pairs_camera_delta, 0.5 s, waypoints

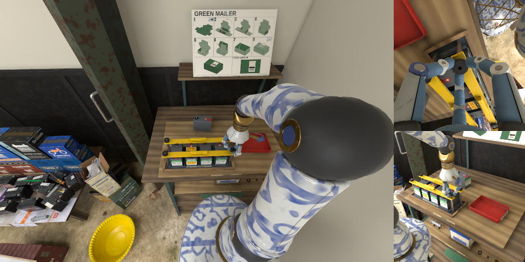R 170 85 664, 0 68 73, -80 45 -41, 21, tips 0 -18 146, 17 10 146, -16 9 146. Base. Camera 1549, 0 -67 -74

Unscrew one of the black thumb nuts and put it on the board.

position x=+0 y=-11 z=-13 rotation rx=+0.0 ry=+0.2 rz=+0.3 grip=-15 thumb thumb_x=+0 thumb_y=+9 thumb_z=-4 index index_x=-12 index_y=-5 index_z=-6 middle middle_x=+10 middle_y=-4 middle_z=-4 | base forward=+0 left=+0 turn_left=+0.0
